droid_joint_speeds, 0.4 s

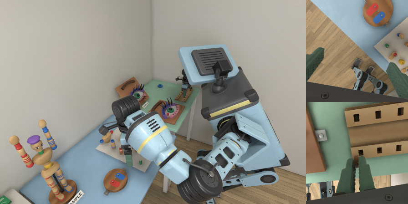R joints -18 82 61 132 91 -98 42, 346 -435 810, 1 0 -100, -12 -99 0, 8. L joints 150 64 -86 91 -79 114 -130, 500 427 998, 1 0 -100, 34 -94 0, 110. Torso joints 262. Base. Camera 299 818 1492, 22 -82 -53, -97 -26 -1

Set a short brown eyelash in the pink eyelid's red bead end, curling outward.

[0.09, 0.47, -0.07, 0.14, 0.23, 0.18, -0.94, 1.00, 0.00, 0.00, 0.00, 0.00, 0.00, 0.00, 0.00, 0.00, 0.000, 0.000, 0.000, 0.000]
